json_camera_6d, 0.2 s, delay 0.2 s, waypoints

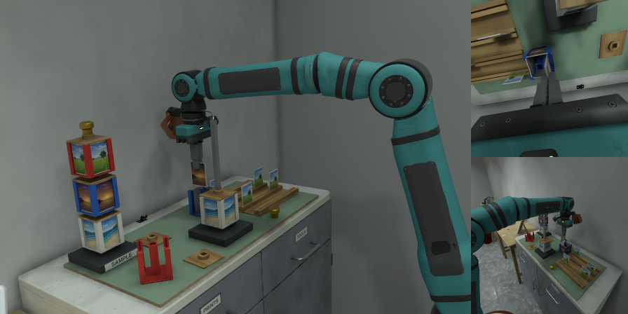R -109 20 1306, 6 96 26, -56 25 -79, 1. Camera 520, -6 -96 -26
{"arm": {"position": [-0.109, 0.020, 1.306], "rotation": [0.825, 0.096, -0.557, -0.562, 0.246, -0.790], "gripper": 0.001}}

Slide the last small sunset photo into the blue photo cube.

{"arm": {"position": [-0.114, 0.034, 1.309], "rotation": [0.807, 0.107, -0.580, -0.587, 0.238, -0.773], "gripper": 0.000}}
